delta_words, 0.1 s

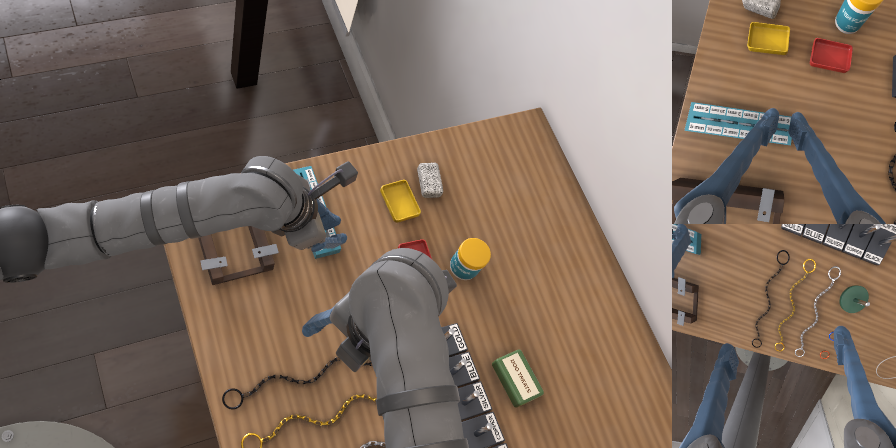R 183 975 269, 0 100 0, 72 0 -69, 124. L 184 1148 531, 49 85 20, 33 4 -94, 15. Camera 1211, 15 89 42, 99 -16 0

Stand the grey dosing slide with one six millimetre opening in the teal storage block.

L down 6 close 5
